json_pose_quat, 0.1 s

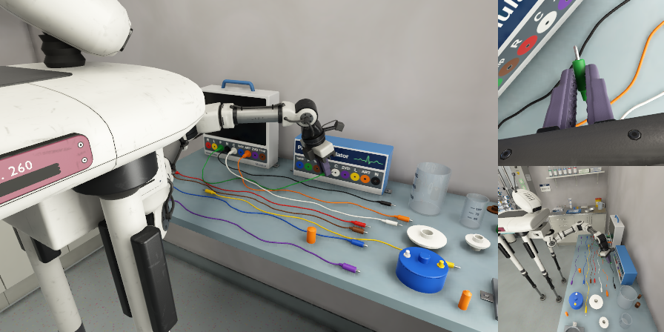R 821 -197 83, 34 -22 -91, -57 -83 -1, 11. Base. Camera -103 -472 535, 77 47 -42, 51 -86 -2
{"arm": {"position": [0.821, -0.197, 0.083], "rotation": [0.058, 0.935, -0.290, 0.198], "gripper": 0.011}, "base": [0.000, 0.000, 0.000]}

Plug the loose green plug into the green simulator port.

{"arm": {"position": [0.824, -0.174, 0.083], "rotation": [0.044, 0.953, -0.220, 0.202], "gripper": 0.000}}
